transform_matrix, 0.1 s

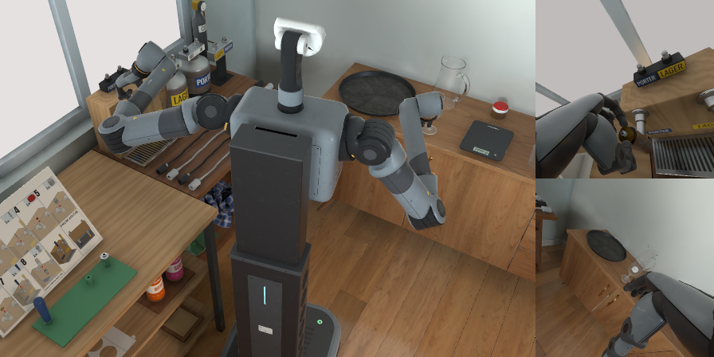R 511 -324 212, 0 0 -100, 100 0 0, 96, tips 17 -13 122, 29 106 123, 6 107 125, -18 107 121. L 299 655 280, 0 0 -100, 22 -98 0, 13, tips 17 -24 108, 25 -63 109, 6 -44 75, -13 -40 66. Base. Camera -1064 -322 1395, 69 24 -68, 32 -95 -1
right matrix: 0.000 1.000 0.000 0.511 1.000 0.000 0.000 -0.324 0.000 0.000 -1.000 0.212; gripper: 0.096; thumb: 0.017 -0.013 0.122; index: 0.029 0.106 0.123; middle: 0.006 0.107 0.125; ring: -0.018 0.107 0.121
left matrix: 0.976 0.219 0.002 0.299 0.219 -0.976 0.000 0.655 0.002 0.001 -1.000 0.280; gripper: 0.013; thumb: 0.017 -0.024 0.108; index: 0.025 -0.063 0.109; middle: 0.006 -0.044 0.075; ring: -0.013 -0.040 0.066
base: 0.000 0.000 0.000

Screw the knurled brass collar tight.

right matrix: 0.000 1.000 0.000 0.512 1.000 0.000 0.000 -0.324 0.000 0.000 -1.000 0.212
left matrix: 0.976 0.219 0.002 0.299 0.219 -0.976 -0.001 0.655 0.002 0.001 -1.000 0.279; gripper: 0.009; thumb: 0.018 -0.028 0.107; index: 0.025 -0.061 0.107; middle: 0.006 -0.044 0.073; ring: -0.013 -0.041 0.064
